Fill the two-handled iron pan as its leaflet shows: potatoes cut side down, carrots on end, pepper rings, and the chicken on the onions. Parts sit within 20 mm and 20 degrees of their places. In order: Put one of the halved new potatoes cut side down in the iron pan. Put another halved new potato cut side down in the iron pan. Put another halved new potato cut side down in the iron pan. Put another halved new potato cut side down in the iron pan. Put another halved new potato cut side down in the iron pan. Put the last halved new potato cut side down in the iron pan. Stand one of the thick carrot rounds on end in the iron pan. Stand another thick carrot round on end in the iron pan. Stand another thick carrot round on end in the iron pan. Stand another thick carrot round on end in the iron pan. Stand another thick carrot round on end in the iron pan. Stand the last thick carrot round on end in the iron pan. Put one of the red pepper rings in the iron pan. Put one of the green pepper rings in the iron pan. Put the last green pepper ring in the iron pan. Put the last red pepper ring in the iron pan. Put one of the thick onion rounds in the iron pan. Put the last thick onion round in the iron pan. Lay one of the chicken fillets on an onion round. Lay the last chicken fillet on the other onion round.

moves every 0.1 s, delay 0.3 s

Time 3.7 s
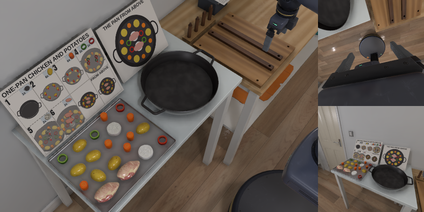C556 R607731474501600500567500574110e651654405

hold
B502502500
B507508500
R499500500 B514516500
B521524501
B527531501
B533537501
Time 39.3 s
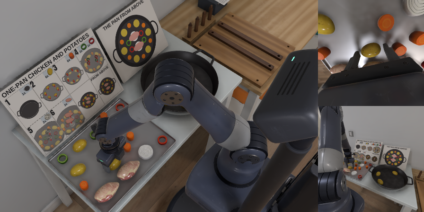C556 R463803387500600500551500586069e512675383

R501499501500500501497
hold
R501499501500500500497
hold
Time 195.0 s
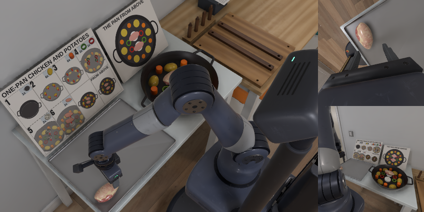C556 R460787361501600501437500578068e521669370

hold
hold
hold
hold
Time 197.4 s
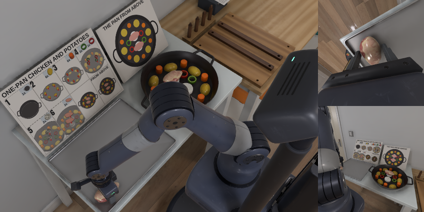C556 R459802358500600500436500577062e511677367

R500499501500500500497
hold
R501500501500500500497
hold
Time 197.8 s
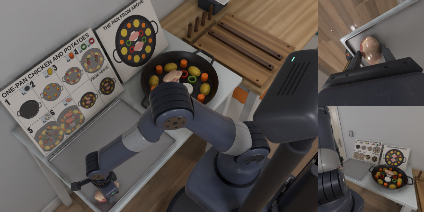C556 R459802358500600500436500577056e511677367

R501499500500500500497
hold
R501494500500500501497
R501485500500500501497
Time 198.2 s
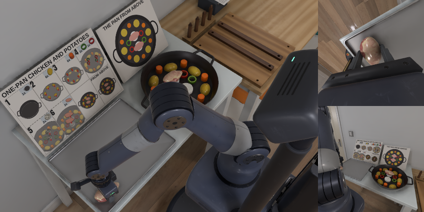C556 R459802358500600500436500577053e511677367

R501475501500500500497
R501467501500500500497
R501472500500500500497
R501486500500500500497
R501497500500500500497
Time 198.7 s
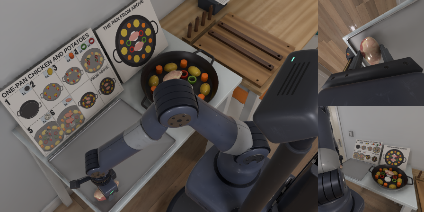C556 R459794358500600500436500577052e517672368

R501499501500500500497
R501499501500500500497
R503495503
R506488508500500499497
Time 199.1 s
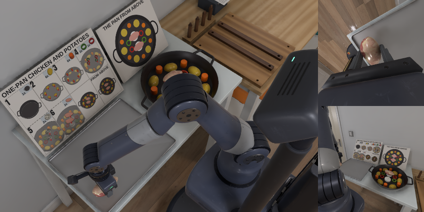C556 R459789358500600500436500577052e519670368

R513484520
R522485534
R528490543
R530494546500500500497
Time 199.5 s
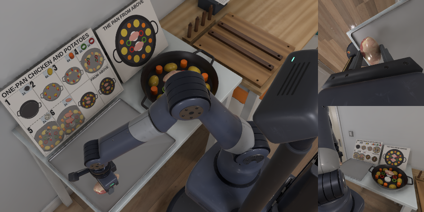C556 R463784364500600500436500577052e522668371

R530497546
R530498547
R530499547
R530500546
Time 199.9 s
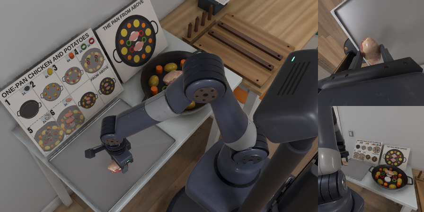C556 R474782381500600500436501577052e532661379

R531500547
R531499548501501500500
R530499547
R530500547
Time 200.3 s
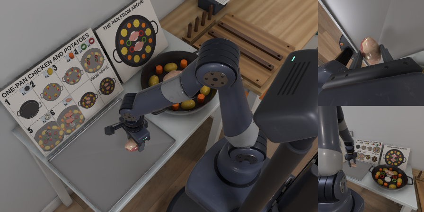C556 R487782401500600499436501577052e540658387

R530500547
R530499548
R530499548
R530500548
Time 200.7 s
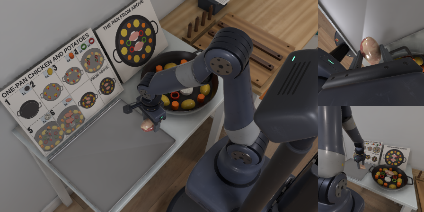C556 R502782424500600499437501578052e546657394

R530500547
R530499546
R530500547
R529501548
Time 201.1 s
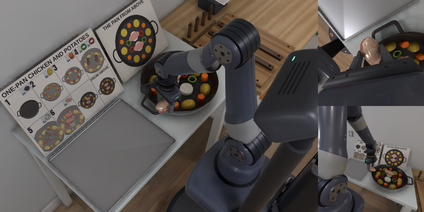C556 R516782444500600499437501578052e550658402

R528506546
R527514542
R521523532
R510530516
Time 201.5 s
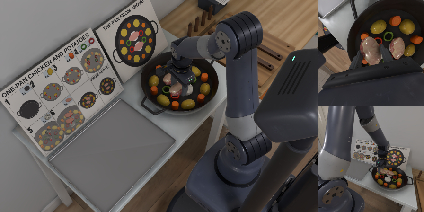C556 R528784464500600499437501578052e554661413

R502528506
R500520501
R500510500501500500511
hold
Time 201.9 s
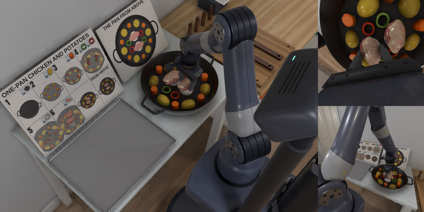C556 R533795470500600499437501578052e552668425

hold
hold
hold
hold
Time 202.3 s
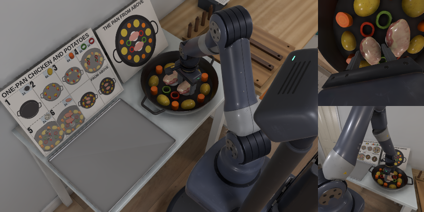C556 R532797470500600500437500578063e552669426

hold
hold
R500500499
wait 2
R501500499
hold
R500498499
R500490500
R501480500
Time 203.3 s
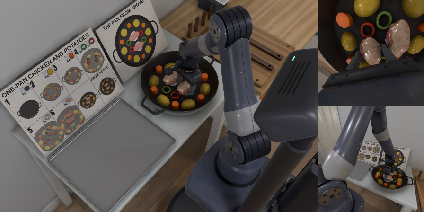C556 R532797470500600500437500578063e551669426

R501466500
R501455499500500500540
R502449496500500500540
R504450491499500500540
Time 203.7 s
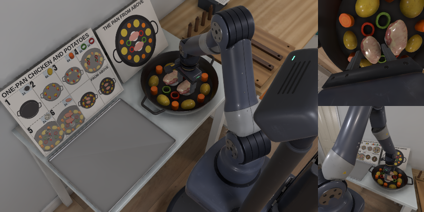C556 R532789470500600500437500578063e554665421

R508454483499500500533
R512460474
R515471466
R517480462500500500500
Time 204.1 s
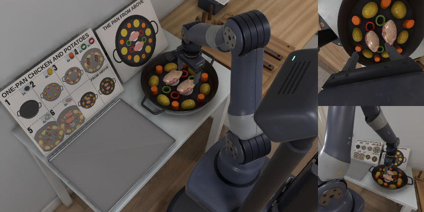C556 R534769467500600500437500578090e561657405

R514488470
R509494481
R504498492
hold
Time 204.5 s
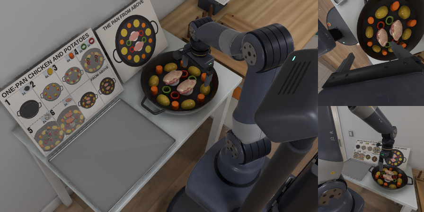C556 R540757452500600501437500578110e569652387

R501500500
hold
hold
hold
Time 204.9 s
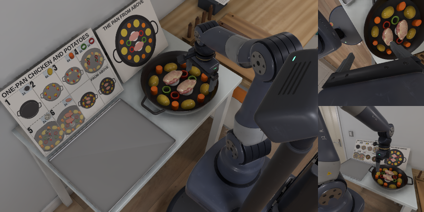C556 R541757450500600500437500578110e570652385

hold
hold
hold
hold
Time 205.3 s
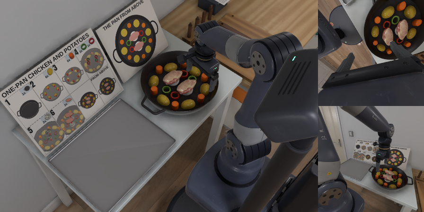C556 R542757449500600500437500578110e570652385

R500500500
hold
hold
hold
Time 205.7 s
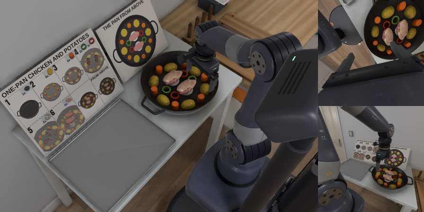C556 R542757449500600500437500578110e570652385

done
